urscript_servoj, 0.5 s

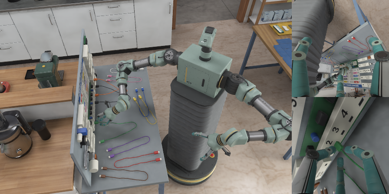R joints 46 60 -75 103 38 -93 -49, 536 -488 101, 55 -55 -63, -44 45 -78, 27, tips 0 -21 148, 19 10 147, -18 10 146. L joints 95 71 -96 122 -88 76 52, 383 230 285, -2 -53 -85, 88 39 -27, 142, tips 0 82 147, 71 -41 147, -71 -41 147. Torso joints 481. Base. Camera 1120 437 1491, -51 -43 -74, -61 79 -4
servoj([0.8013, 1.0511, -1.3024, 1.7927, 0.6683, -1.6195, -0.8474]) # right
rq_move(207) # right
set_thumb([0.000, -0.021, 0.148]) # right
set_index([0.019, 0.010, 0.147]) # right
set_middle([-0.018, 0.010, 0.146]) # right
servoj([1.6570, 1.2411, -1.6734, 2.1341, -1.5371, 1.3336, 0.9062]) # left
rq_move(0) # left
set_thumb([0.000, 0.082, 0.147]) # left
set_index([0.071, -0.041, 0.147]) # left
set_middle([-0.071, -0.041, 0.147]) # left
set_torso([0.481])
set_base([0.000, 0.000, 0.0000])

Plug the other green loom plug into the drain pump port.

servoj([0.8536, 0.8982, -1.3057, 1.7706, 0.7376, -1.6594, -0.9562]) # right
rq_move(211) # right
set_thumb([0.000, -0.018, 0.147]) # right
set_index([0.019, 0.010, 0.146]) # right
servoj([1.6572, 1.2406, -1.6734, 2.1342, -1.5375, 1.3334, 0.9073]) # left
